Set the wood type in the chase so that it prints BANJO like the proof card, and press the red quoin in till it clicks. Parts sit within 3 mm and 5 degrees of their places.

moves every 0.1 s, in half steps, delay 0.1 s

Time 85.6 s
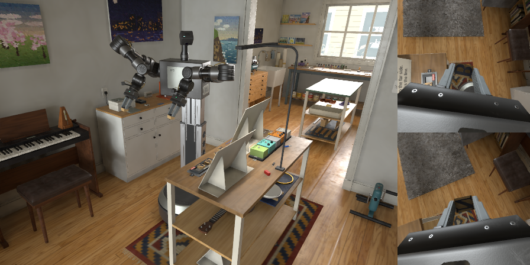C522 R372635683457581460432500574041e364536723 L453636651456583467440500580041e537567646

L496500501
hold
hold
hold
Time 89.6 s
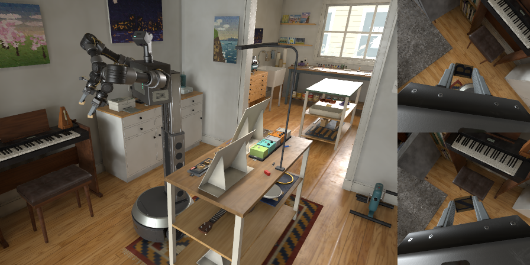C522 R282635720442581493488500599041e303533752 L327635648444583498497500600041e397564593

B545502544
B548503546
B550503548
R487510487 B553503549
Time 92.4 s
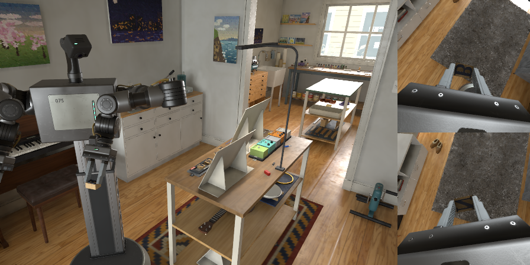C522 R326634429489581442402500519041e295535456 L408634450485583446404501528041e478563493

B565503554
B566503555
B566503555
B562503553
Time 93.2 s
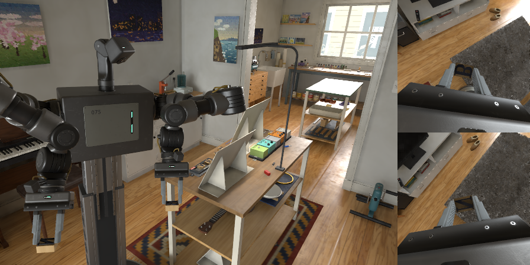C522 R402636380507580441402494480041e345540385 L480635424506582443401497485041e508560478

R492484465505516490500 L411514489505530496500 B548502544
R519490478 L460520496 B546502544
R541500491 L514518499 B544502541
R552506504499496504500 L560512503499496506500 B542502537
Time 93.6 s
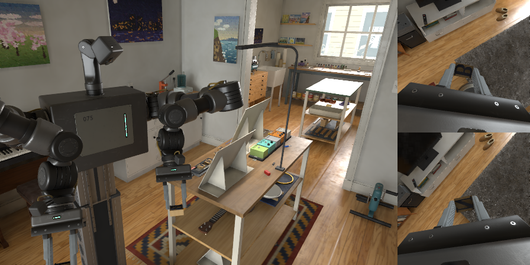C522 R423634361517581444403503474041e375541363 L483634418511583445401503485041e524562476

R547506515497494505500 L570508509499490506500 B540502535
R532504516 L552506513499492504500 B537502531
L519502510498496500500 B534501528
B531501526
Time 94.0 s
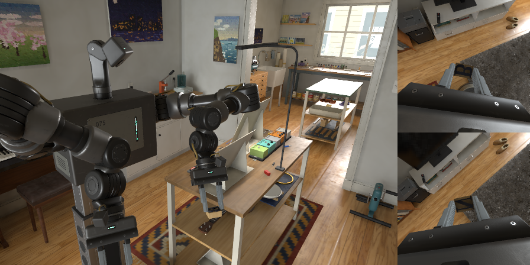C522 R459635356522581445408499461041e410541354 L515636419516583447405499470041e543566488

B527501524
B523501520
R456498467504500496500 L438488467 B520501516
R472498466 L438498460506512496500 B517501514
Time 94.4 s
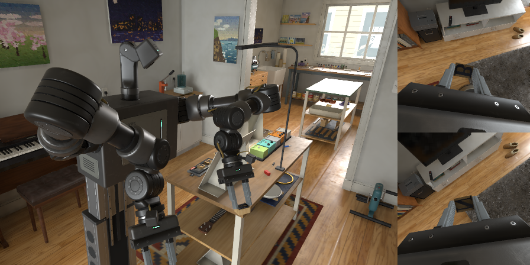C522 R481635356526580447412498453041e425540344 L536636424522582448409498458041e549561485

R500496470504506496500 L455506465504516498500 B514501511
R517498480504506498500 L473516479504514502500 B511501509
L478512491502512502500 B508501506
B505500504
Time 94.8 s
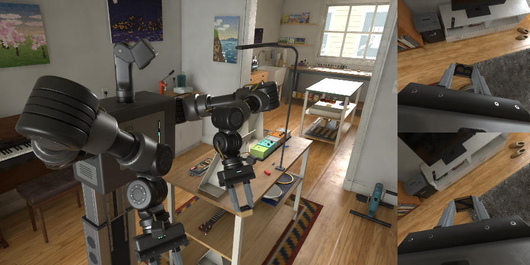C522 R487636350529581449413500451041e433540340 L537635419524583450409500458041e553561484

L468494495
R490496496498498500500 L476494495502502498500 B500500505
R498502500498496500500 L488500495502500500500 B501500511
R508504502498498502500 L498506496 B503501517
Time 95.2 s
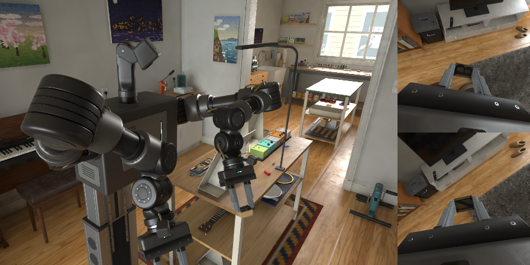C522 R488634350529581449413501451041e436539340 L535635420523583449409501459041e554560485

L504506498 B504501521
L506502506500500502500 B505501525
R497494512 L502496520498496502500 B505501530
L496492536 B506501535
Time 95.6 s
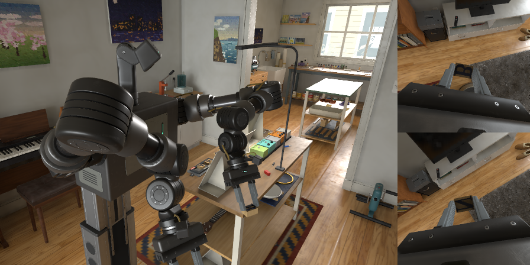C522 R499636352532582452416500445041e450537346 L542636423526584452411501454041e555560496

R492484543 B507501539
L489494555 B508501544
L486496540496498501500 B508501549
R495500521 L483498510 B509501553
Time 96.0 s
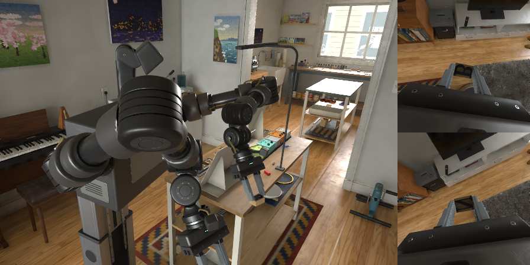C522 R512636358537582456423501437041e472532359 L549636435531584455417501444041e555560522

R491510495 B510502555
R490514480504500499500 L484500465e506524508 B511502558
B511502562
L498504469 B512502565
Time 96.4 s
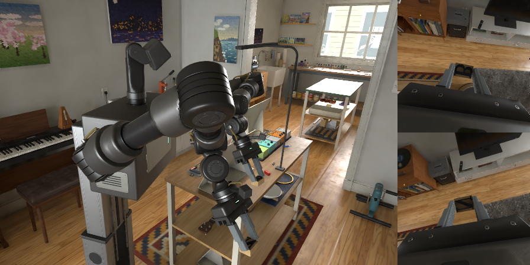C522 R536633384546581462437499422041e495534365 L556635466540582460430499428041e548559539

R507512481 B513502568
R505506491 B513502571
B513502572
L481496513 B514503577
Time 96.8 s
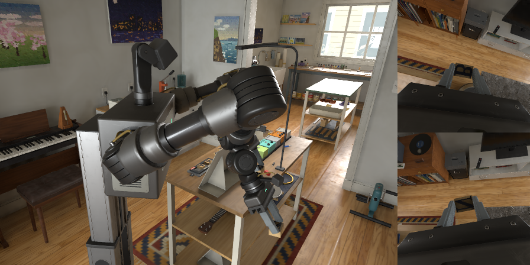C522 R560636404552582475455501411041e521535379 L562636488547583471447500415041e537559561

B514503577
R469486536 L468494525 B513503578
R474494522 B514504580
B514504581
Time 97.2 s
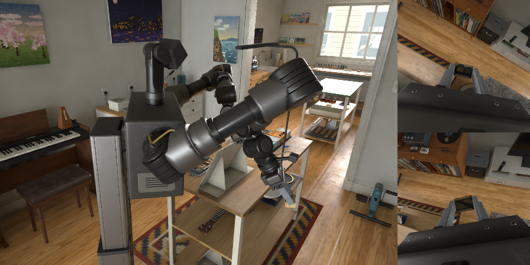C522 R578635440557581487479499402041e546532411 L558635523553583482469499405041e514559590

R496510488 L501500474501496502500 B514503576
B514503578
L504500478 B514503578
R492504501 B514503576
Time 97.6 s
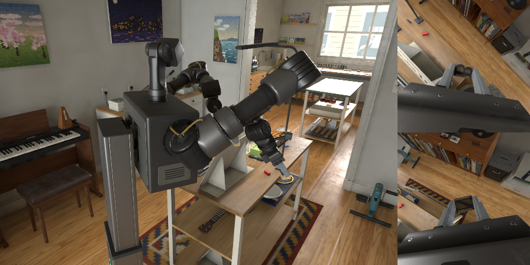C522 R586635480558581503506500400041e565532444 L546635555556583498497500400041e487559607

B514503576
B513504577
R474496502 B512504576
B512504572
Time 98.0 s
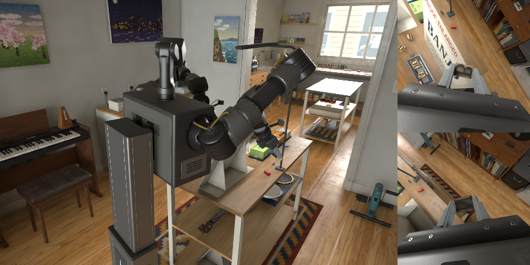C522 R586635521556581518532499405041e573532480 L528636583554583512522500402041e456559618

L508496481 B512504573
L518500499502502502500 B511504571
R526512524 L524510526 B511504568
R530520536 L521520544 B512504566
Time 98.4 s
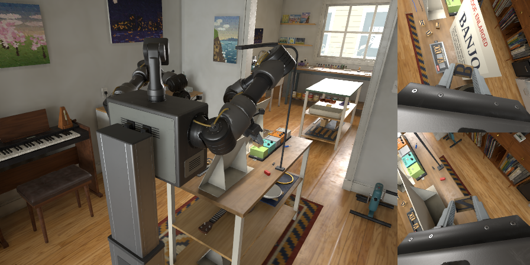C522 R571633550551580532552501415041e575534513 L502633596551582526544501410041e426562621

R517512528 B513504562
B511504558
B509504555
B508504553
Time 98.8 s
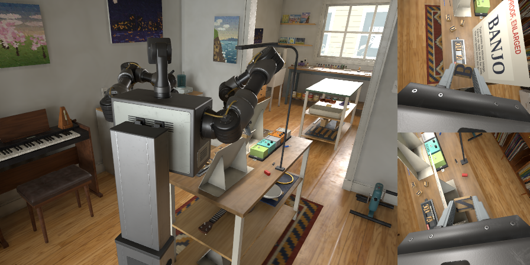C522 R562636586542582539568500427041e570536542 L483637617544584533561500421041e399563618

L500494485 B508504551
B508504545
B508504540
B508504536
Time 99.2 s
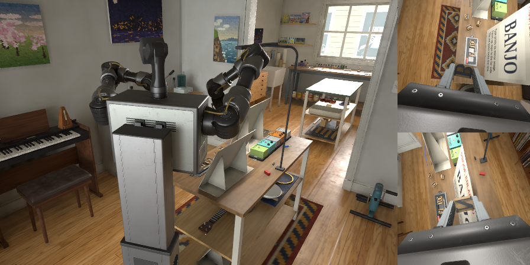C522 R544634600536581547579500439041e561536562 L462635619538583541573501432041e381563611

R501498498 B506504530
B505504526
B504504523
B503504518
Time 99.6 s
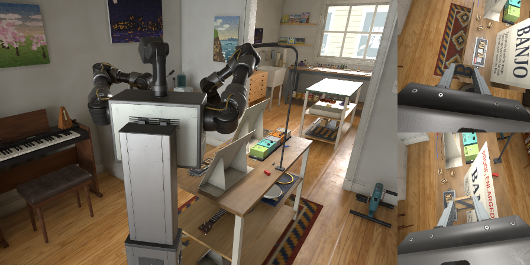C522 R534635612531581549584500446041e554536575 L450636623534583544579500439041e370563605

R503504502 L504502505 B503504513
B503504509
R502500501
hold
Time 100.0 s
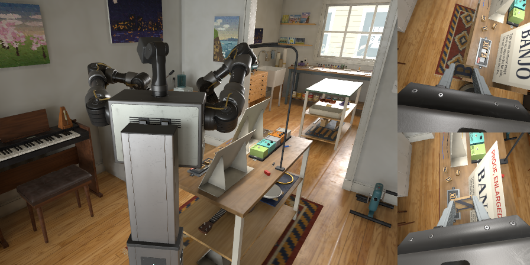C522 R530635616529581551586500450041e551536579 L445635623532583546581500442041e366563603

hold
hold
hold
hold
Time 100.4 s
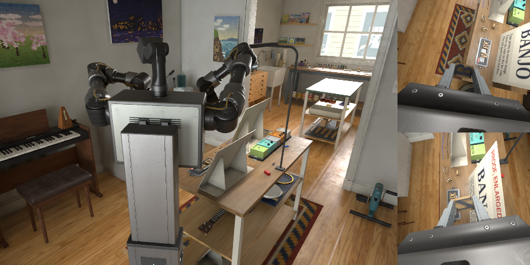C522 R530635615529581551587500450041e551536579 L445635622532583546582500442041e366563603

hold
hold
hold
B500500500
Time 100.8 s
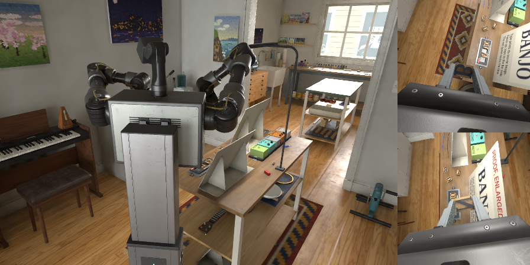C522 R529635616529581551587500450041e551536579 L445635623532583546582500442041e365563602

E488500
E463500
E431500
E400500
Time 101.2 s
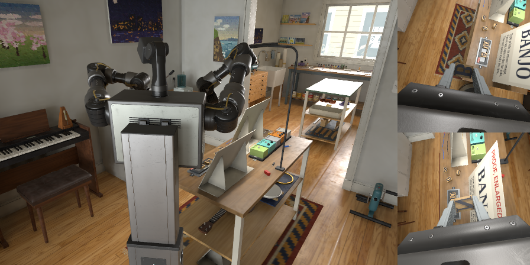C522 R529635615529581551587500450041e551536579 L445635622532583546582500442041e365563602

E375500
R503500499 E357500
E348500
R500498498 E351500
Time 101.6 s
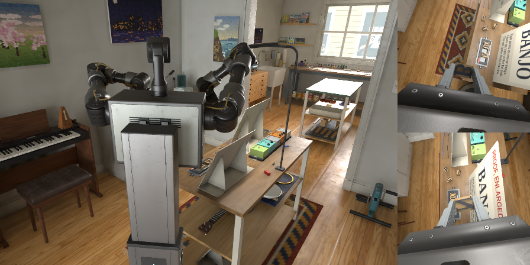C522 R529635616529581551587500450041e551536579 L445635623532583546582500442041e365563602

E363500
R498500501 E386500
E416500
E451500
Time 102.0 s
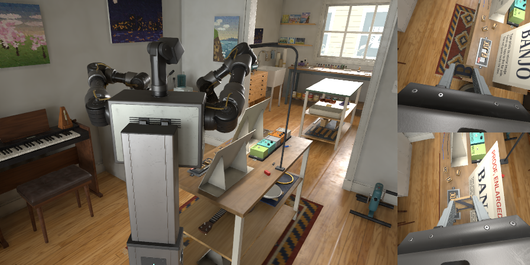C522 R529635616529581551587500450041e551536579 L445635623532583546582500442041e365563602

hold
hold
hold
hold
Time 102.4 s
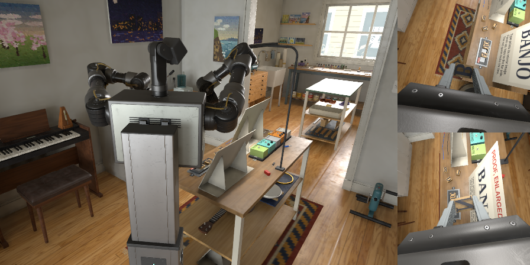C522 R529635616529581551587500450041e551536579 L445635623532583546582500442041e365563602

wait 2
R496512504
R491530511499502501500
R485554520
R481570529497504503500
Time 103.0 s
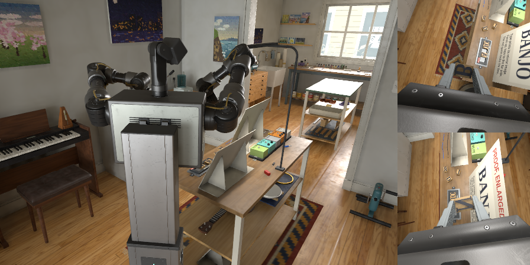C522 R529638617529581550586500450041e550538581 L445635623532583546582500442041e365563602

R475586535496504501500
R474596536497506503500e465580545
R472600538497506503500e464584540
R472600538497504503500e470586535
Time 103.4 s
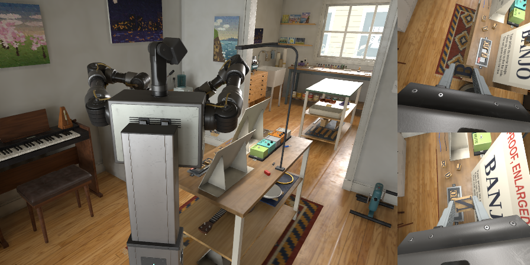C522 R524654623530583547585500447041e545552590 L445635623532583546582500442041e365563602

R472600538496504504500e481598529
R472600538496504504500e485608525
R472600538497506503500e494614517
R472600538497506503500e486612511
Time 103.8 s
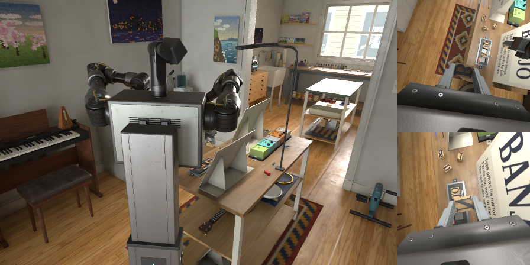C522 R519675631530585543583500444041e540572596 L445635623532583546582500442041e365563602

R472602538497504503500e480602508
R472598538498504504500e477602500
R475592532498504504500e476594495
R483580522e476578492
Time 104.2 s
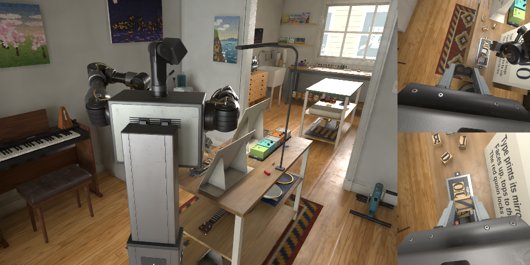C522 R513695639530587540580499440041e535594598 L445635623532583546582500442041e365563602

R490562513e486560491
R496542504e497546491
R500520500500500500500e507530493
Re506512497
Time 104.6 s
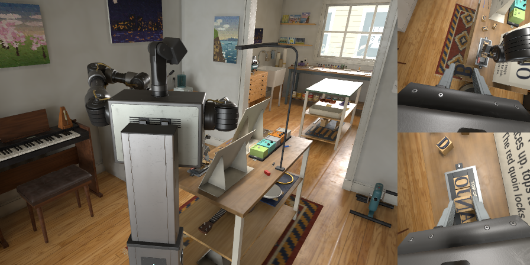C522 R511709642529587539580500440041e532607596 L445635623532583546582500442041e365563602

hold
hold
hold
R500500500
hold
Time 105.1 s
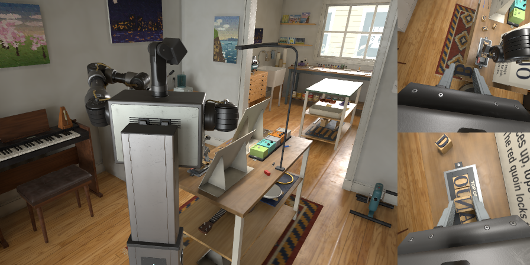C522 R511710642530587539580500440041e533609596 L445635623532583546582500442041e365563602

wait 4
R501498499
R501496499
hold
hold
hold
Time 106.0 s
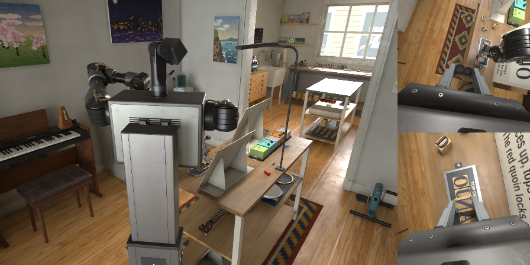C522 R511709642529587538580500440041e533608596 L445635623532583546582500442041e365563602

R500502500
R500508500
R499512499500502500500
R499512499
R500510500
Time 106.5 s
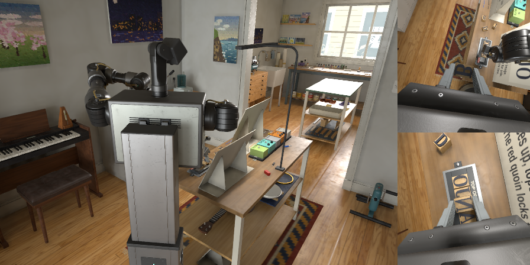C522 R511711642530588538579500439041e533610596 L445635623532583546582500442041e365563602

R501510501
R500512500
R500512500
R500512500
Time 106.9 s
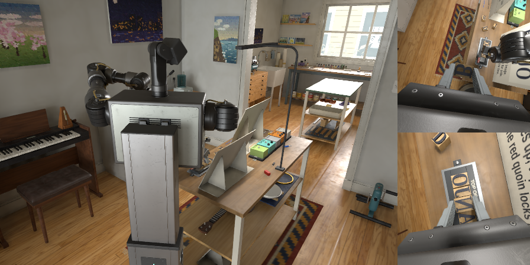C522 R511713642530587538579500439041e532611596 L445635623532583546582500442041e365563602

R501512499
R501512499
R500512500500502500500
R500508500
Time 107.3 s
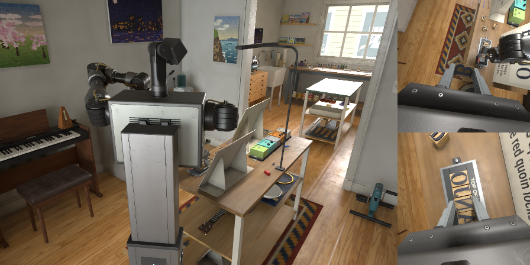C522 R511716642530587538579500439041e531613595 L445635623532583546582500442041e365563602

R500504500
R500500500
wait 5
R500500500500500500517
hold
hold
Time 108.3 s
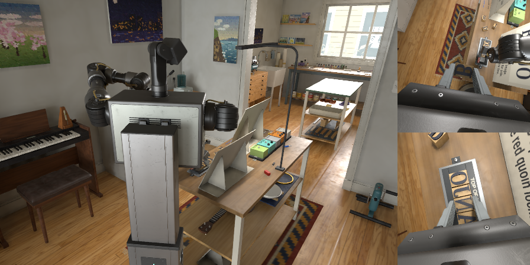C522 R511716642530587538579500438041e531614595 L445635623532583546582500442041e365563602

hold
hold
hold
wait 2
R501482499
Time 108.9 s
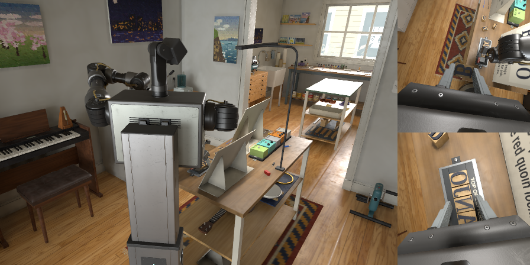C522 R511717642530587538579500438058e531614595 L445635623532583546582500442041e365563602

R503462500
R513436499
R524420496499500501500
R548410495497500503500
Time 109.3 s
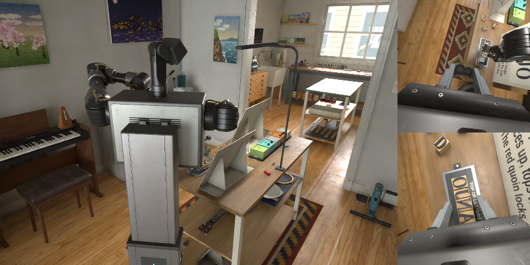C522 R513708642530587538579500438058e534609596 L445635623532583546582500442041e365563602

R567410494497500503500
R578412492497500503500
R579414490497500503500e587422483
R579412490497500503500
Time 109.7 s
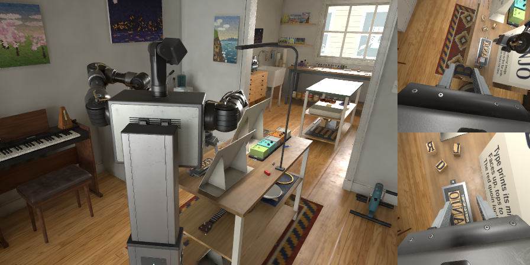C522 R526690640528589537579501438058e549595595 L445635623532583546582500442041e365563602

R579410490496500501500 L500502500
R575412489494500503500 L508512500
R575408489 L521524502499500501500
R574408490496502504500 L537544504
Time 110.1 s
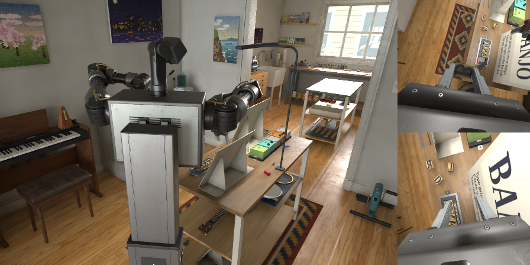C522 R541671638526590535579501439058e566580589 L446637623532583546582500442041e366564603

R574408487496502504500e565434449 L551560504497502503500
R571406487496500504500e555422445 L561576506497502503500
R567406486496500504500e546424444 L566582506497502503500
R570408480496500504500 L569586506496502501500
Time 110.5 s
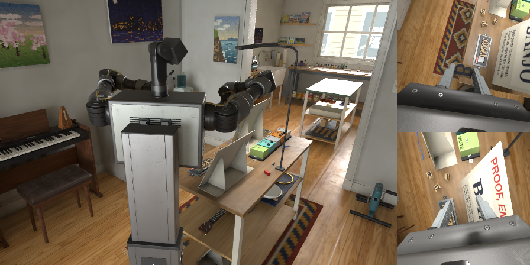C522 R556653636524592533579502438058e580567579 L457650624530585543581501441041e377572607

R576418472494500503500 L569586506496502501500
R586434459 L571588507497502503500
R594456451497500503500 L572586506497502503500
R599480441497502503500 L572588506497502503500
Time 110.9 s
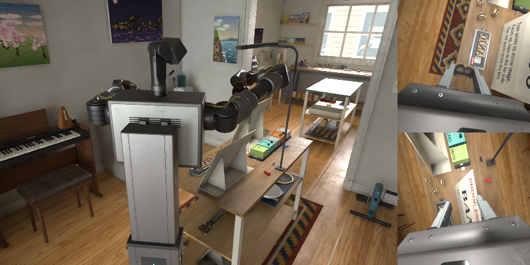C522 R571637629522593530579502439058e591557565 L471668625529587540580500440041e392586610

R597500437497502503500e565516415 L572586506496502501500e572560492
R593520435e560526418 L571586507496502501500
R590536438497504500500e554536423 L568586507497502503500
R585554447497510500500 L569586506497502503500
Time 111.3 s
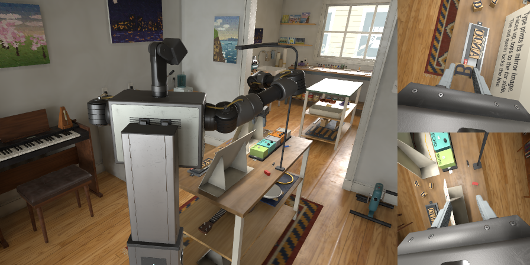C522 R591638616520594529578502438058e605560548 L485685627528589537580500439041e407599609

R580572459497516500500 L569586506
R570590475497522500500 L558582505497502500500
R557602490499526501500 L542574507499502501500
R541608505499530501500 L521558505
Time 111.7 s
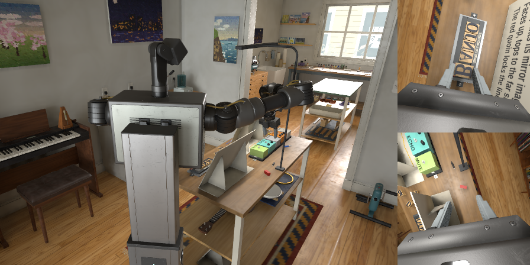C522 R607654609523594524570501429058e612570539 L498702627527590535579500438041e422611604

R529610513499532499500 L507542502500500500500
R518600522499530499500 L499522501
R512590521500528500500
R508568517500522500500
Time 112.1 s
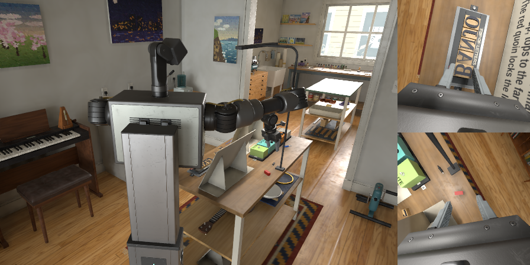C522 R613675611527595517553500416058e610579547 L500710628527590535579500438041e427617600

R505546509500514500500
R501522504
R499506501
hold
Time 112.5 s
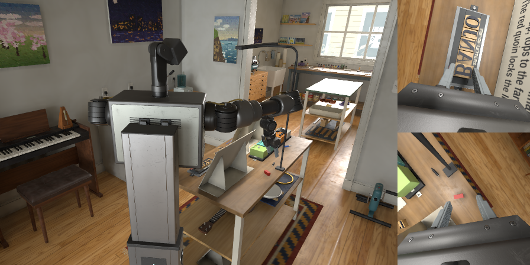C522 R614684613528595515546500411058e607585553 L500710628527590535579500438041e427618600

hold
hold
hold
hold
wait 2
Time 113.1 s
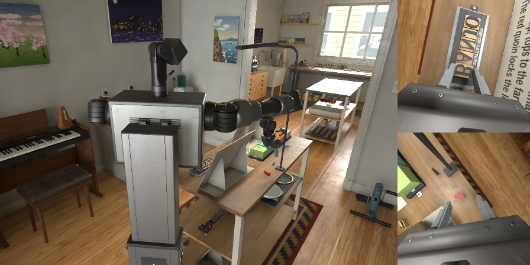C522 R614684613528595515546500411058e607585553 L500710628527590535579500438041e427618600

L500496500
hold
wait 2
L499502499
L497506497499498499500
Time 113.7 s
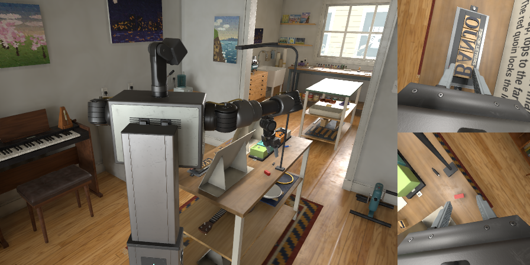C522 R614684613528595515546500411058e607585553 L500709628527590535579500438041e427617600

L497510497
L499512499
L500512500
L500512500
